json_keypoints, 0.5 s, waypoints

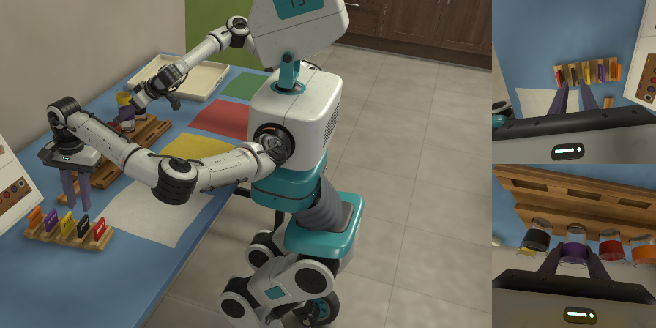R 633 -4 76, 70 1 -71, -1 100 0, 54. L 449 491 113, 0 -1 -100, 99 16 0, 28. Base. Camera -295 1360 961, 28 -79 -55, -93 -36 4
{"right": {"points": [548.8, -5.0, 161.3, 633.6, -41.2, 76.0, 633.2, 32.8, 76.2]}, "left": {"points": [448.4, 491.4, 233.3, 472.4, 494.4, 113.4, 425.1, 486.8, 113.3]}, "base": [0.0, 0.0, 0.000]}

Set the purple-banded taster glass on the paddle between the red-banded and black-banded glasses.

{"right": {"points": [548.8, -4.6, 148.6, 634.0, -36.4, 64.0, 633.6, 27.5, 63.9]}, "left": {"points": [448.5, 491.4, 233.3, 472.6, 494.5, 113.3, 425.2, 486.8, 113.2]}}
